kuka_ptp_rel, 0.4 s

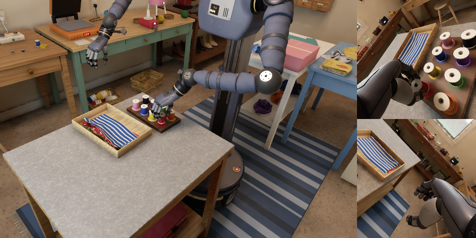R joints 56 84 -90 99 77 -15 4, 479 -440 952, 8 3 -100, 95 28 9, 52, tips 15 13 124, 21 80 125, 3 80 126, -13 80 122, -27 83 109. L joints 45 27 -91 101 11 -53 60, 443 -7 854, 4 -3 -100, -83 55 -5, 26, tips 16 -27 125, 21 -68 125, 4 -68 126, -13 -62 122, -28 -65 109. Torso joints 833. Base. Camera 1101 669 1525, -61 -53 -59, -69 72 7

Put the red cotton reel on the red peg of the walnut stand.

R: GRIP(51.8)
L: PTP_REL {A1 -0.06, A2 -0.41, A3 -1.08, A4 -1.49, A5 -0.91, A6 1.26, A7 1.10}
L: GRIP(11.3)
